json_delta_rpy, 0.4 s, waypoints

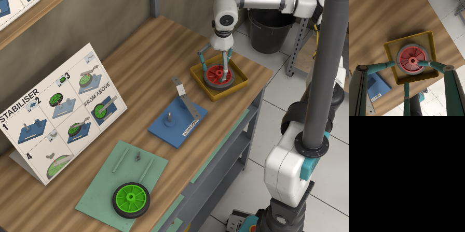R 474 -331 885, 2 2 -100, -94 -34 -3, 76, tips 0 -45 199, 39 22 199, -39 22 199. Camera -55 761 2287, 32 -48 -82, -83 -55 0

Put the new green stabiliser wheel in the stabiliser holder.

{"arm": {"position": {"x": -13.0, "y": 165.3, "z": 24.1}, "rotation": {"roll": 6.6, "pitch": -5.3, "yaw": -0.3}, "grip": 0.49, "thumb": {"thumb_x": 0.0, "thumb_y": -3.4, "thumb_z": 0.0}, "index": {"index_x": 3.6, "index_y": 2.2, "index_z": -0.1}, "middle": {"middle_x": -3.6, "middle_y": 2.3, "middle_z": -0.1}}}
